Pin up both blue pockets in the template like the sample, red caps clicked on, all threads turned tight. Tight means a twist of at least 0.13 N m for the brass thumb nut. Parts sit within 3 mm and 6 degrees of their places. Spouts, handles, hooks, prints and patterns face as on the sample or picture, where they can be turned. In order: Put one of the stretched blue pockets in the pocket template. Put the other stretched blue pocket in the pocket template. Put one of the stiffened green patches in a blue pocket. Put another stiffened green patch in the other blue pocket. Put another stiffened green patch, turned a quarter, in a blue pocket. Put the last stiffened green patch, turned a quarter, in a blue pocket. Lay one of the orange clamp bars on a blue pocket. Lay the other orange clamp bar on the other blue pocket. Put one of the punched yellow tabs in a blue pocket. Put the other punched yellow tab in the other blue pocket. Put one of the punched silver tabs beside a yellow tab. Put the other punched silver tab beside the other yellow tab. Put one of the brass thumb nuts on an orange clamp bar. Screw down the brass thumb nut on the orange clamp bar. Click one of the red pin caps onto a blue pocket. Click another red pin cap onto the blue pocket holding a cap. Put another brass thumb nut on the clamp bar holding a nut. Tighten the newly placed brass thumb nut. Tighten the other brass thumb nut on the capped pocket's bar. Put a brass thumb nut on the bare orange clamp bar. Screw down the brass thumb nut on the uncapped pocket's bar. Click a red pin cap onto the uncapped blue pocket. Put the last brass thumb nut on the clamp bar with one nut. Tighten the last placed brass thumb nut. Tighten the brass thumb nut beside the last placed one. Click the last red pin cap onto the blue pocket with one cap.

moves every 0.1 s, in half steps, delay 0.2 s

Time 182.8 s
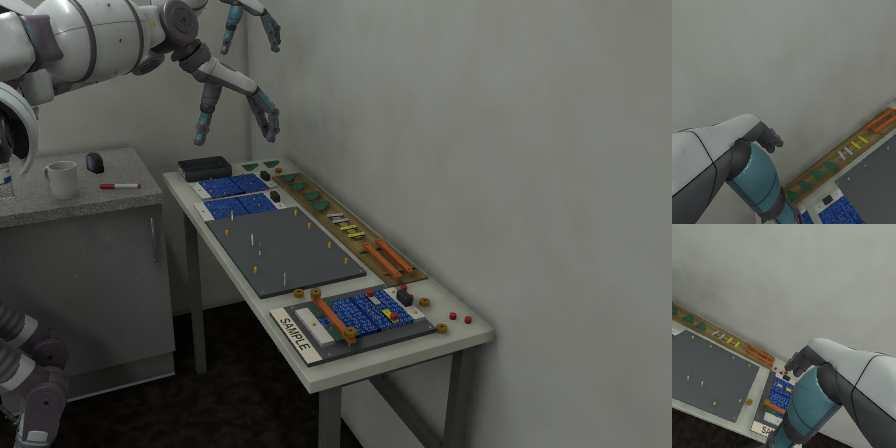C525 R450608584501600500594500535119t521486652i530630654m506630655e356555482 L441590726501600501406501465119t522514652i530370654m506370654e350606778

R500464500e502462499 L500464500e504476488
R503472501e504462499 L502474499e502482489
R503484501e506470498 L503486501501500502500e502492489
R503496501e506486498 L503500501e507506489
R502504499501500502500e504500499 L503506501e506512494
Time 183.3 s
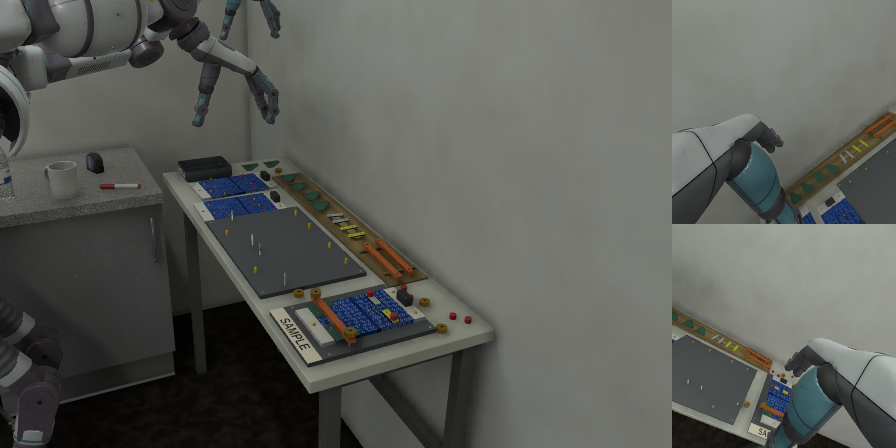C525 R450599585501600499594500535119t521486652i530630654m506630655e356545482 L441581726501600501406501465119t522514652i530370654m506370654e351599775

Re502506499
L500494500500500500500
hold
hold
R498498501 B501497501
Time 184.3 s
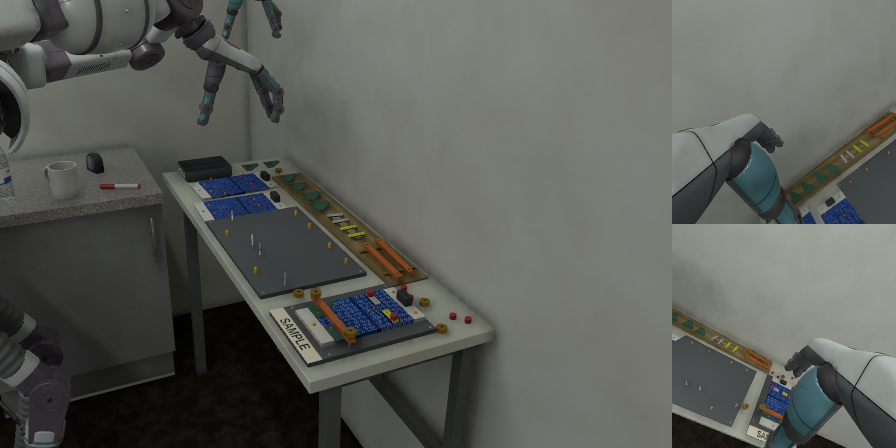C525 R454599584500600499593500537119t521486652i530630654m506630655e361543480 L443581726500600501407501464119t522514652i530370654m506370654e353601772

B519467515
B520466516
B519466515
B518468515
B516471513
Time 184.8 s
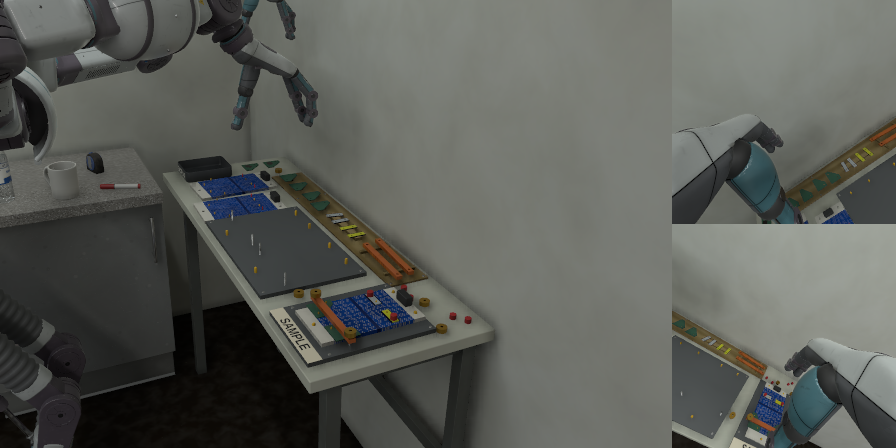C525 R472599580500600500591500542119t521486652i530630654m506630655e383543472 L453581721500600501409500459119t522514652i530370654m506370654e360601764

B514475511
B511481508
B507487506
B503494503
hold
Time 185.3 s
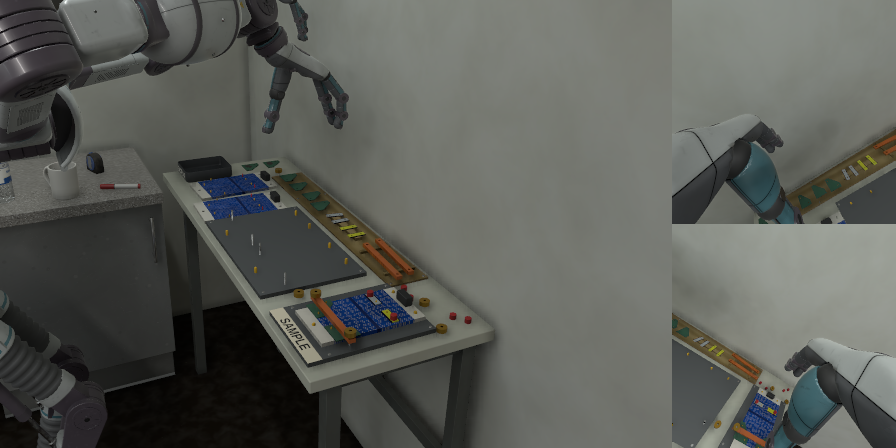C525 R486599578500600500589500545119t521486652i530630654m506630655e403543466 L462581717500600501411500455119t522514652i530370654m506370654e367601756

L494498502
hold
hold
hold
R493502481500498500500 L503514501t500498501i500502501m500502500e484496510
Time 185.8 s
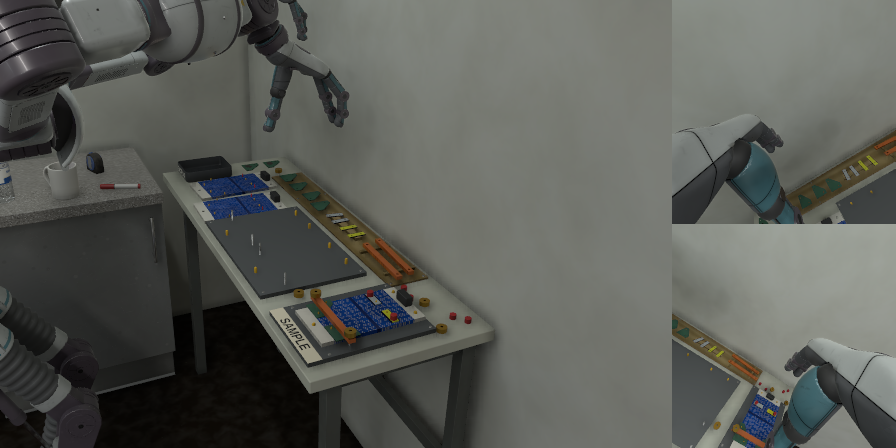C525 R486599579500600500589500546119t521486652i530630654m506630655e405543466 L461581718500600501411500455119t522514652i530370654m506370654e367601755

R479500465500494500500 L498528505t500495501i500506501m500506500e467490520
R473500459500492500500 L493532505t500492501i500508501m500509500e463492522
R475500460500494500500 L494528502t500490501i500509500m500510500e468494518
R478502461500494500500e494580464 L499530504t500490500i500509500m500511500e473496514
R481506464498494501500e491572469 L503534508t499489500i500510500m500511500e473496514
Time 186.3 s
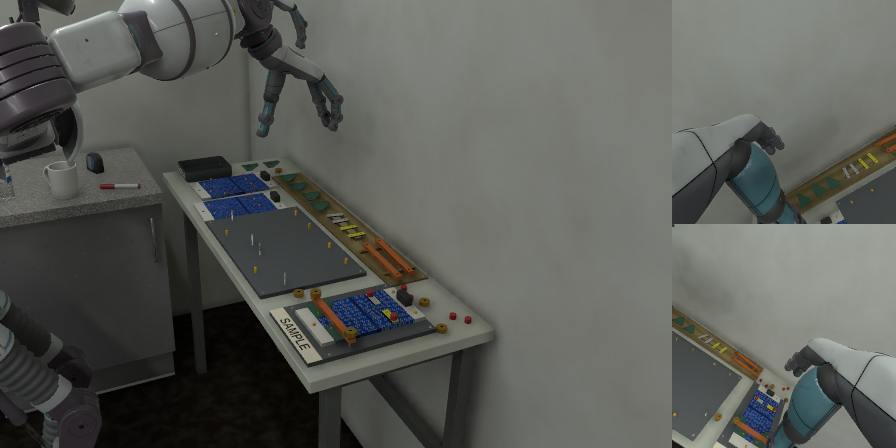C525 R482599571500600500587500549119t521486652i530630654m506630655e402553459 L461587719500600501411500455108t522507653i530378655m506377654e362599758

R481508464498494501500e472534476 L502534506t499489500i500510500m500511500e473496514
R478508463498494501500e448496480 L498536507t500489500i500511500m500511500e473500514
R473506461498494501500e433472483 L494534506t500489500i500511500m500511500e476508511
R471510459499494503500e426460488 L494538506t500490500i500511500m500511500e482518509
R471512455500494500500e412450491 L496542508t500491500i500511500m500510500
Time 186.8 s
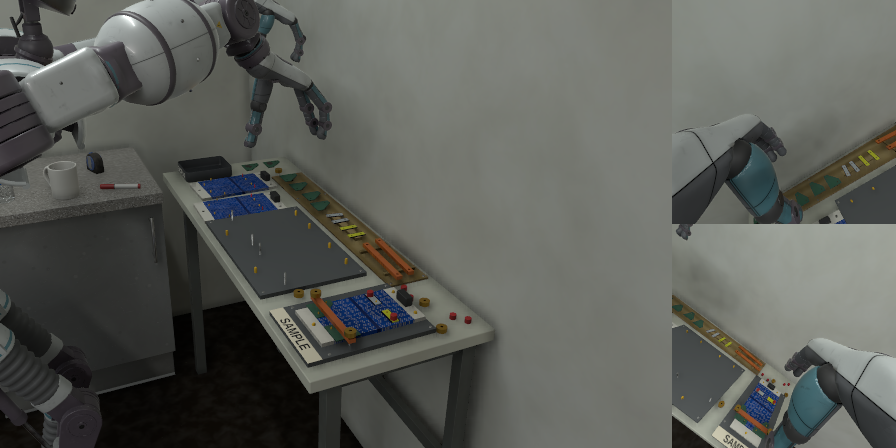C525 R477601561500600500584500554119t521486652i530630654m506630655e396566451 L461596720500600501411500455074t521489653i530395655m506395654e355598762

R464526441500490500500e398464487 L499560509t500491500i500510500m500510500
R456536429500488500500e394490482 L498572511500502500500t500491500i500505500m500505500
R453546426500486500500e398508483 L496580512t500492500i500506500m500505500
R451554428500484500500e406518486 L495580510t500497500m500504500
R454564436499480503500 L496582512t500501500i500502500m500501500
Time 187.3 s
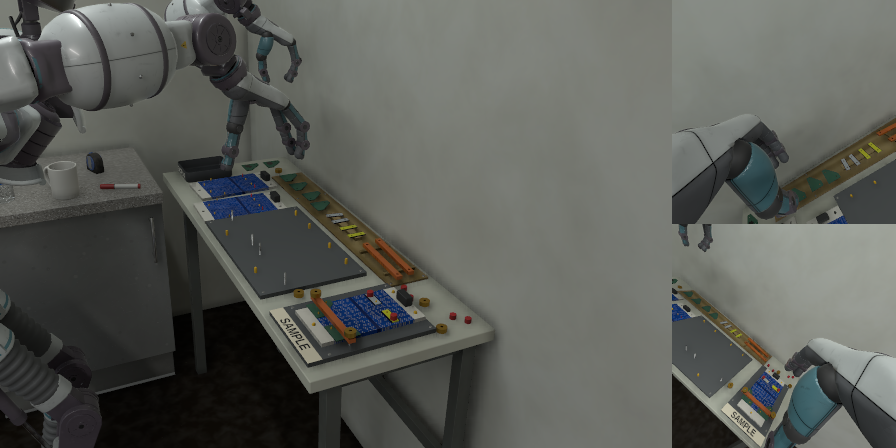C525 R467608546501600500579500561119t521486652i530630654m506630655e371558447 L460612723500600501410500456045t521475653i530409655m506409654e349605764

R456568441499478503500 L498580513t501494499i500505499m500502499
R460574446498478501500 L498582513t500498500i500500499m500501500
R459580451498480501500 L496584512t500496500i500502500e473550501
R459584457498482501500 L496582512t500501500i500498500
R462584458498482501500 L496582512t500501500
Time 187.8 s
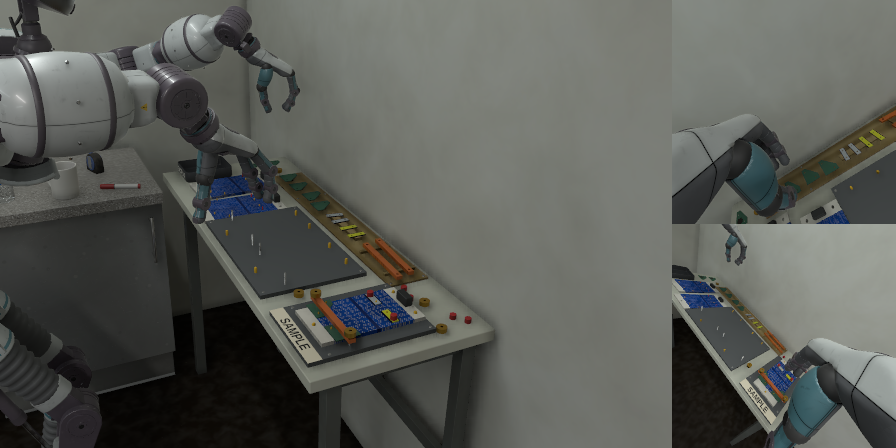C525 R455626529501600500566499575119t521486652i530630654m506630655e348565443 L459634726500600501410500456036t522470653i530414654m506413654e341616766

R464584458499484503500 L496580514500502500500
R464584460501486502500 L496584512
R465580461500486500500 L496582512e473528501
R466572465498486501500 L496582512e473524501
R474554473498490501500 L496580514
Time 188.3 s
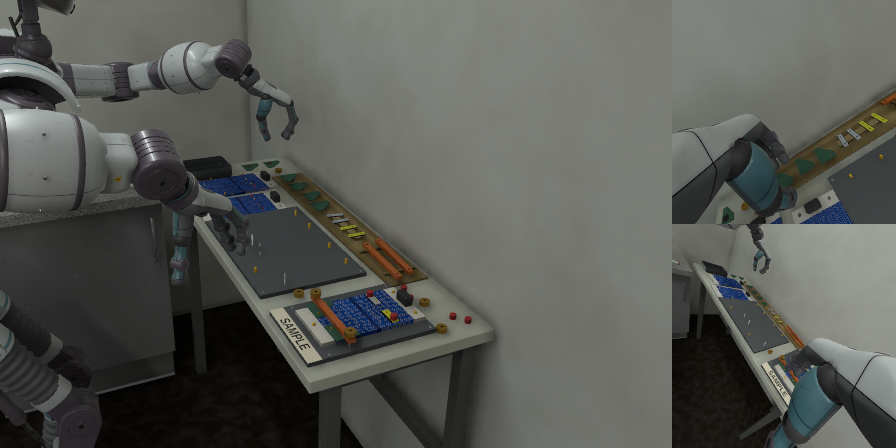C525 R445649518500600501554499584119t521486652i530630654m506630655e337572442 L458656729500600501410500457037t521471653i530413654m506413654e334627766

R483536483498494501500 L496582512
R494516494 L496582512
L496580512
L498570511e482520498
L499560509499502498500e486514496
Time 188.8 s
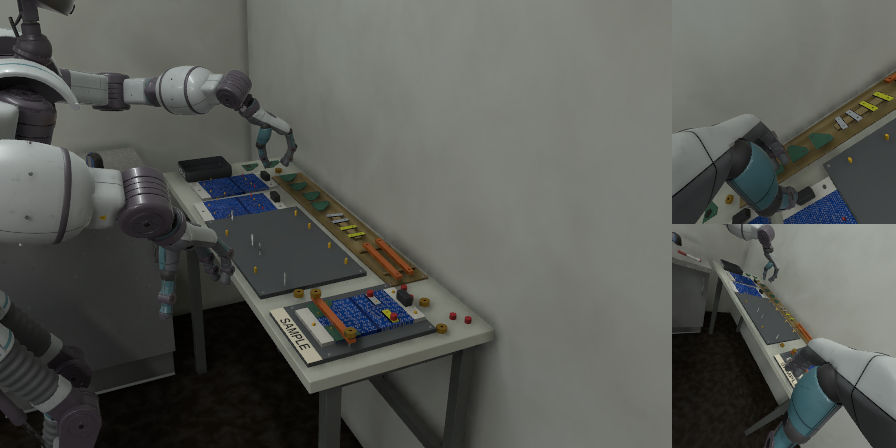C525 R440659513500600500548500588119t521486652i530630654m506630655e332576442 L456678732499600501410500457037t521471653i530413654m506413654e328635765

L498552505e488516496
L497546503e492516496
L498538501
L500524500
L500512500
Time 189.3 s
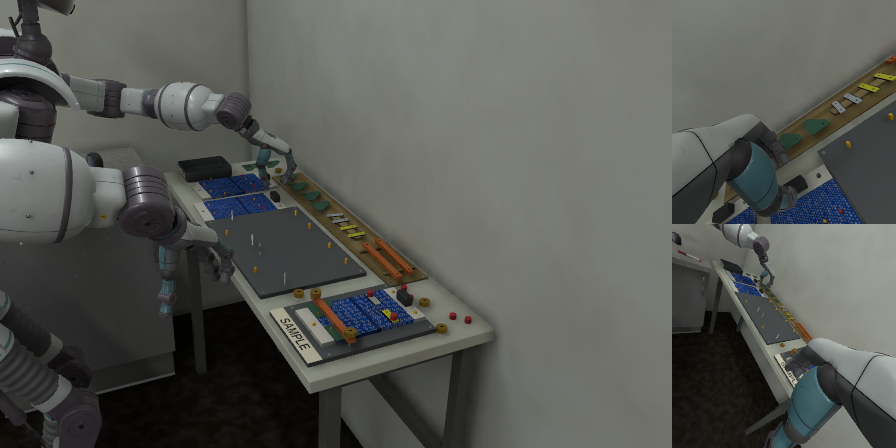C525 R440659513500600500548500588119t521486652i530630654m506630655e333576442 L456693734500600500409500458037t521471653i530413654m506413654e324640764

hold
hold
L497510499
L495522498501500502500
L495530498
L499530498
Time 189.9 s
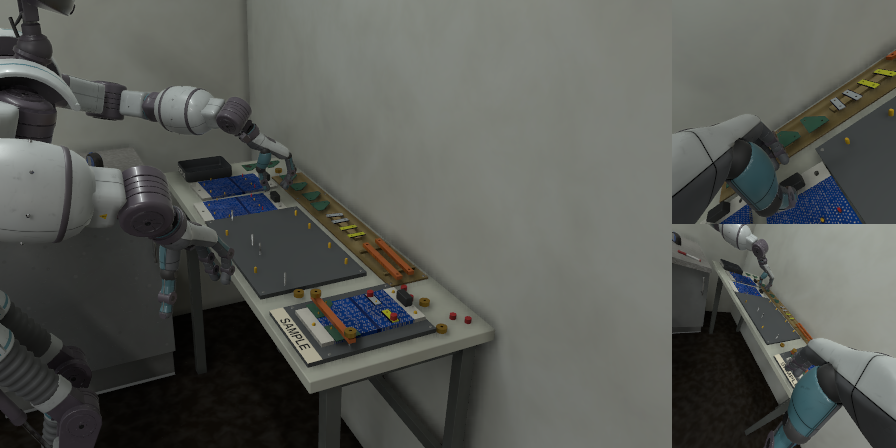C525 R440659513500600500548500588119t521486652i530630654m506630655e333576442 L456696734500600500409500458037t521471653i530413654m506413654e324642763

L502524499
L500516500
L500508500
hold
L500500500
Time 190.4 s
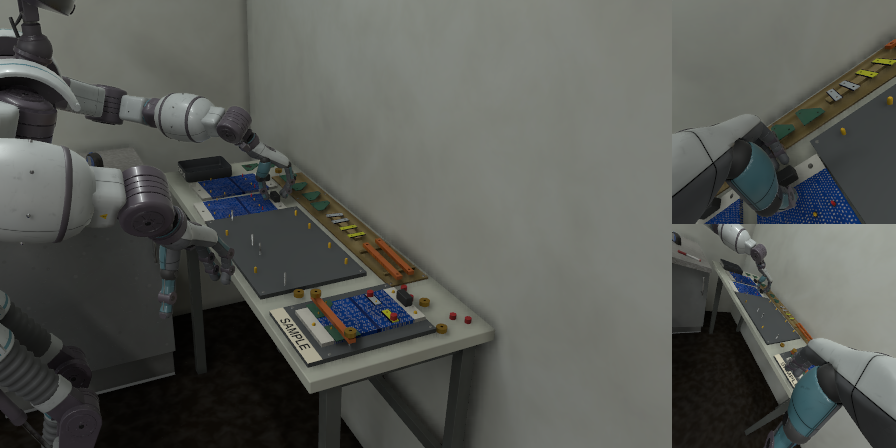C525 R440659513500600500548500588119t521486652i530630654m506630655e333576442 L455702733499600501409500458037t521471653i530413654m506413654e324644762

Lt500498500m500502500
Lt500495500i500504500m500505500
Lt500492500i500507500m500508500
Lt500490500i500510500m500510500
Lt500490500i500511500m500511500
Lt500497500i500506500m500505500
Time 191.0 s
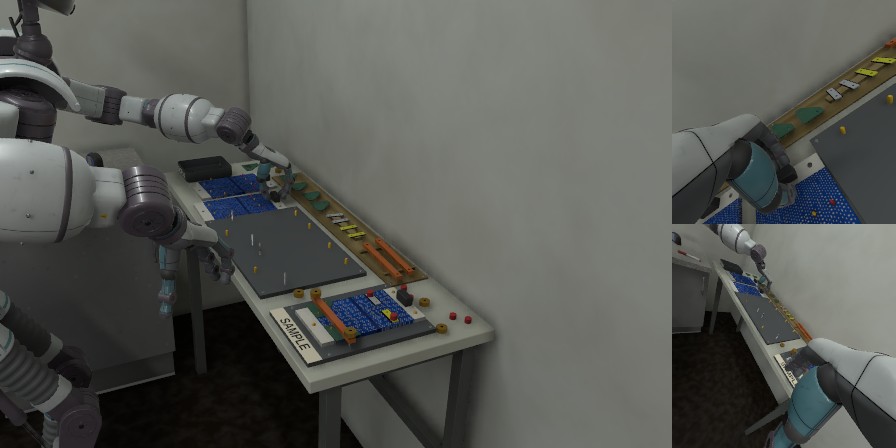C525 R440659513500600500548500588119t521486652i530630654m506630655e333576442 L455703734499600501409500458026t522465653i530418654m506419655e324645762

Li500499500m500501499
Lt501487496i500505498m500504498
Lt503475491i500513495m500507496
Lt503469487i500519493m500511495
Lt503470488
Lt503469487i499520492m501512495
hold
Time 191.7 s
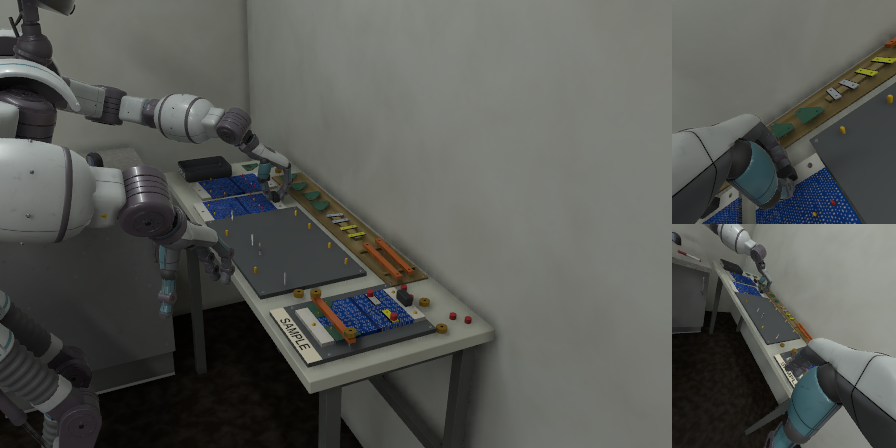C525 R440659513500600500548500588119t521486652i530630654m506630655e333576442 L455703734499600501409500458013t522458652i530424654m506424654e324645762

hold
L500480500499500503500t503470488
L502458499
L504436494498500505500t503471488i500519493e517470507
L509428484496500508500e529468505
L521436463496500508500t503472489i499517494m500510496e547480496
L531458443496500508500e563496486
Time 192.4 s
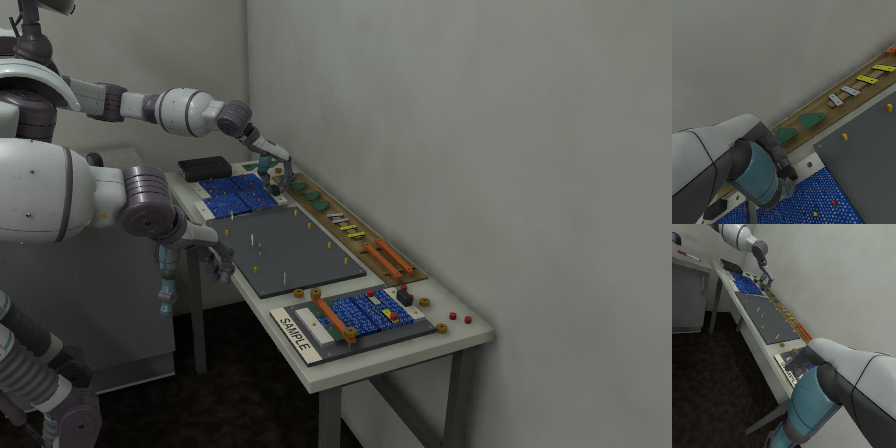C525 R440659513500600500548500588119t521486652i530630654m506630655e333576442 L455696733498600500409498458013t522459653i530425654m506425654e325642763

L537478432e571508479
L540490427e570512475
L539498425t502473490i500516495m501509497e570518469
L540496427501498502500e569514467
L539500425m500508497e568512465
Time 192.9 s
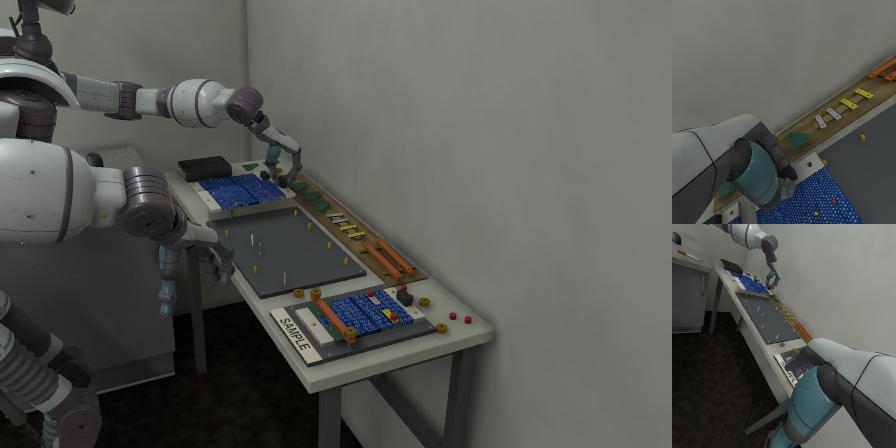C525 R440659513500600500548500588119t521486652i530630654m506630655e333576442 L463686718494600498410493458014t522459653i529425654m506426654e340641760

L541498424t502473490i500514495e566510464
L539498425t502474491e565510462
L539498425t502475491i500513495m501507497e564510460
L539500425e563510457
L539498425t502475491i500512496e562508455
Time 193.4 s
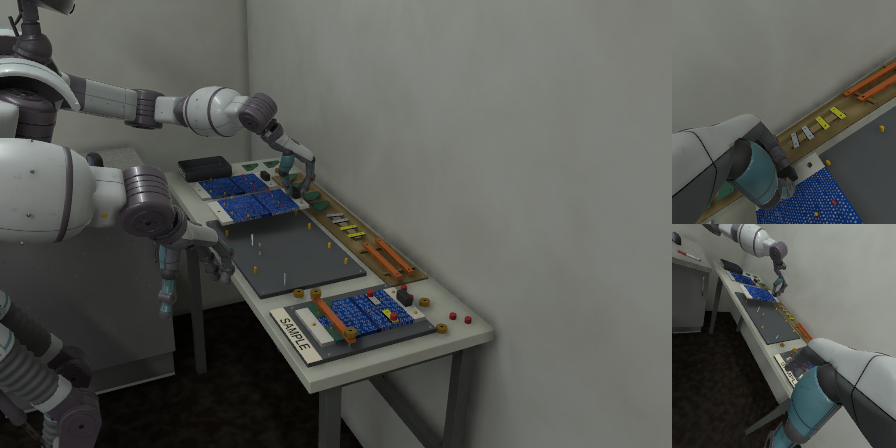C525 R440659513500600500548500588119t521486652i530630654m506630655e333575442 L475685698494600498410493457014t522460653i529426654m505426654e358644750

L539498425t502474491e562506453
L539498425e559504452
L539498425498498501500t502473490i500514495e558502448
L537498425e557502446
L537500425e555502445
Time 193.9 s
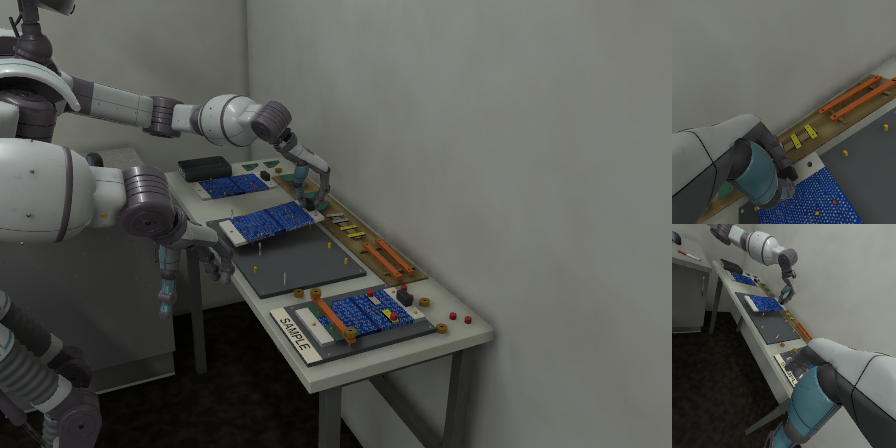C525 R440659513500600500548500588119t521486652i530630654m506630655e333576442 L486686678493600498410493457014t522460653i530426654m506426654e375646738

L539500425e554500443
L539498425e553498441
L537498425e551498440
L535498432e545496442
L532502440e538498446
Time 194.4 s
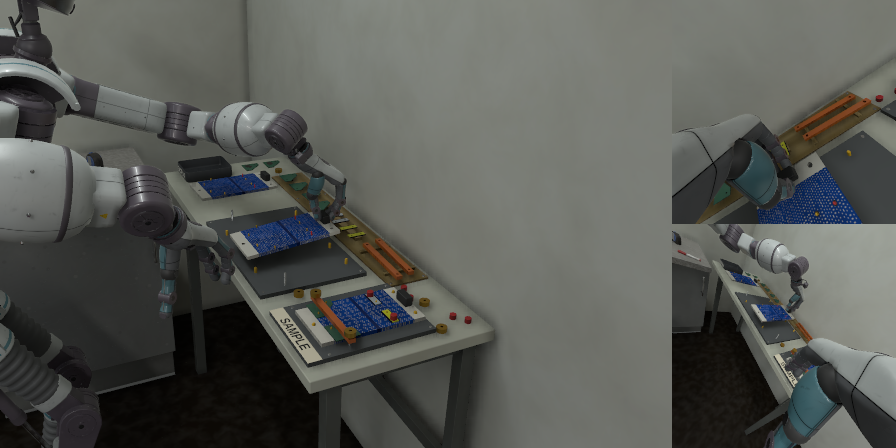C525 R440659513500600500548500588119t521486652i530630654m506630655e333576442 L496686658493600497410493456014t522460653i530426654m506425654e390647723

L524518453500498500500e525504457
R500500500 L516534467
R500500500 L509536484
L502532495
L498518501
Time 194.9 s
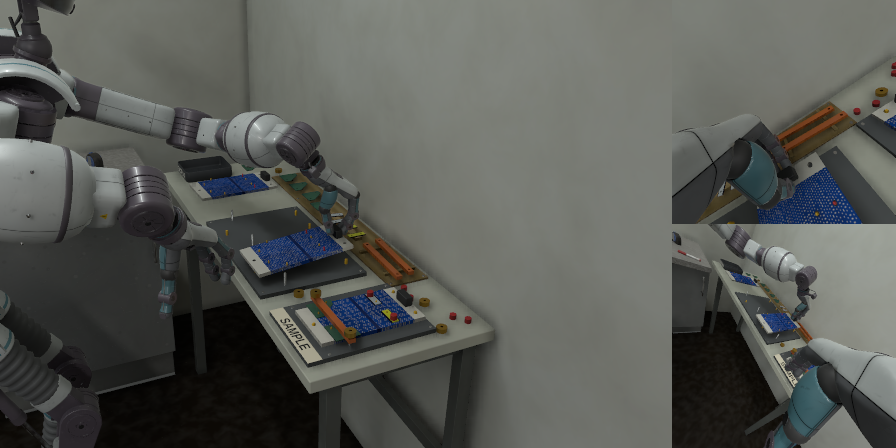C525 R440659513500600500548500588119t521486652i530630654m506630655e333576442 L504689644493600497411493455014t522460653i530426654m506425654e399647710

hold
L500500500
hold
hold
L503500501499502503500
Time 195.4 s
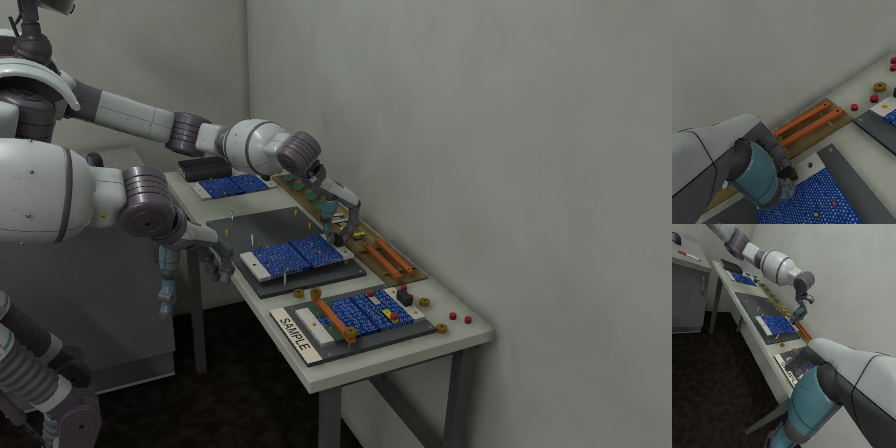C525 R440659513500600500548500588119t521486652i530630654m506630655e333576442 L505694643493600497411493455014t522460653i530426654m506425654e399650709

L505500502498502505500
L506500504498502507500
L505500502498502505500
L503502501
L500506500499500503500
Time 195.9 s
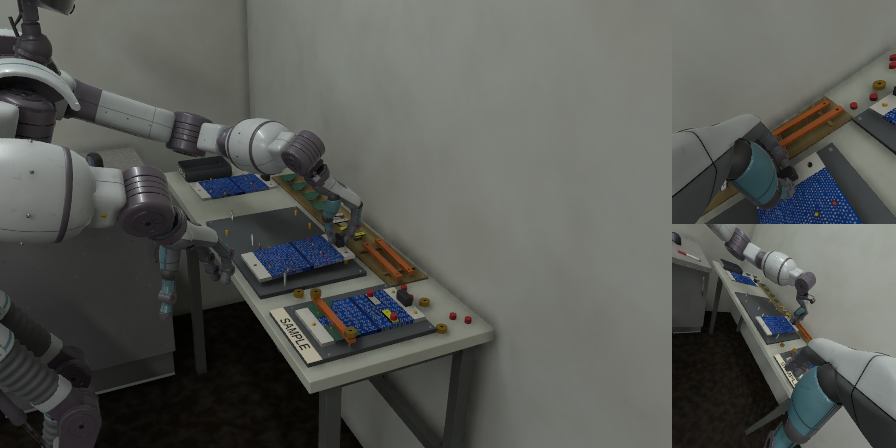C525 R440659513500600500548500588119t521486652i530630654m506630655e333576442 L506694644490599496410489457014t522460653i530426654m506425654e399649708

L500508500
L500510500
L500514500
L500516500
L500516500t502472489i499515494
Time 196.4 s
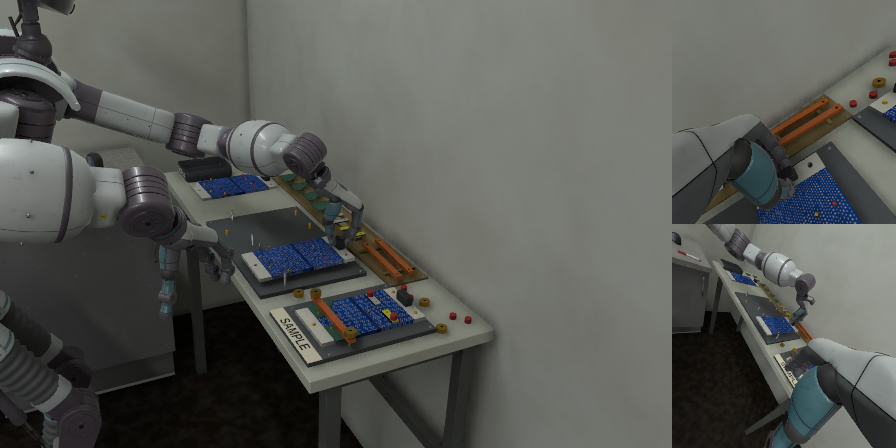C525 R440659513500600500548500588119t521486652i530630654m506630655e333576442 L506697644489599496410488457014t522460653i530426654m506425654e399650707

L500516500
hold
L500502500t503472489
Lt503471489i499517494m500509497
hold
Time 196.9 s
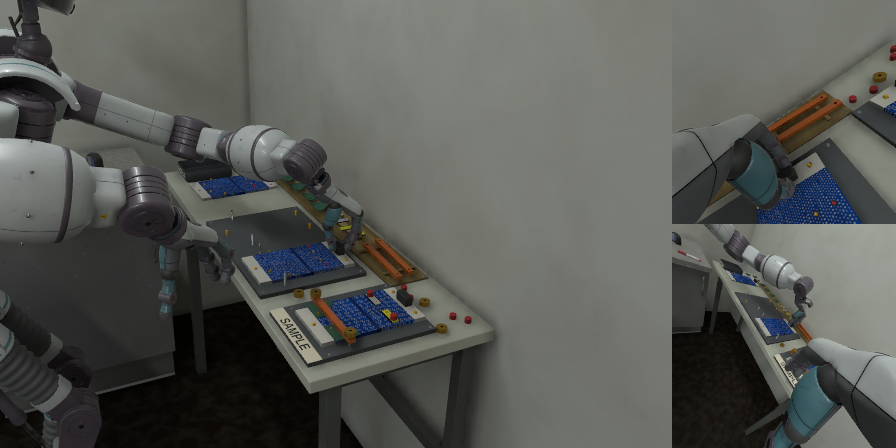C525 R440659513500600500548500588119t521486652i530630654m506630655e333576442 L506700644489599496410488457014t522459653i530425654m506425654e398652707

L500502500500500500500t502478493i500513496m500507498
Lt501492498i501505499m500502499
Lt500501500i501500500m501500500
Li500499500m500499500
Lm500499500
Lt500500499i500499500m500499500
Lt500502500i500497500m500497500
L500500500t500507500i500493500m500493500
Li500493500
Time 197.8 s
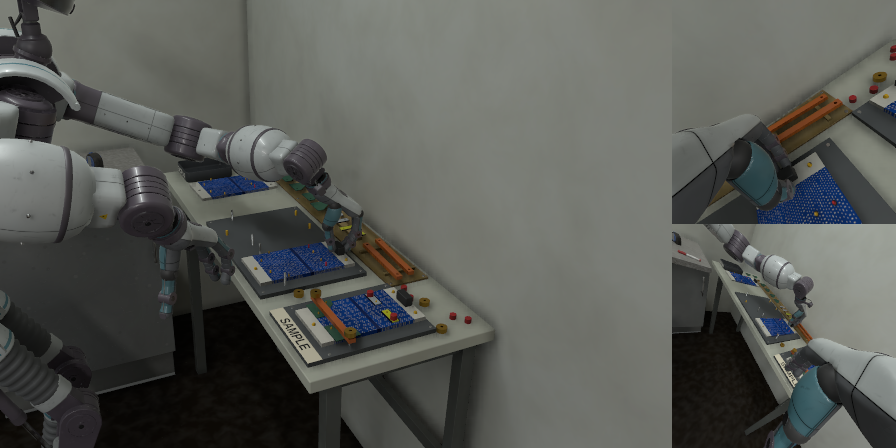C525 R440659513500600500548500588119t521486652i530630654m506630655e333576442 L506700644489599496410488457018t522462653i530423654m506423655e398652707

Lt500504500i500496500m500497500
L500496500i500500501
L500478500i500501500e505484507
L498460505
L488446527t500499500
